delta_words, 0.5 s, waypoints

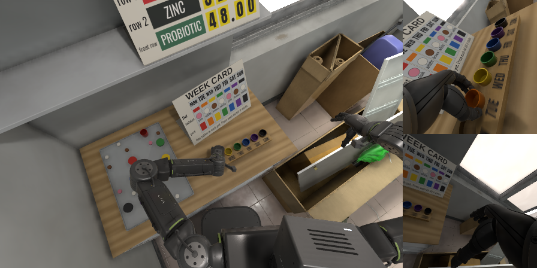R 473 638 273, 0 100 0, -6 0 100, 81, tips 13 -10 103, 18 89 104, 3 90 105, -11 90 102, -24 88 86. L 70 963 283, 0 100 0, -15 0 -99, 36, tips 13 -13 105, 20 -62 106, 5 -62 105, -8 -36 47, -18 -35 42. Base. Camera 1009, -2 92 39, 100 3 0

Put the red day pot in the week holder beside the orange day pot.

R right 0 tipaway 0t500500500i500500500 L left 6 up 24 open 22t500509500i500487500m500487500r500502505l500502504 B500500500
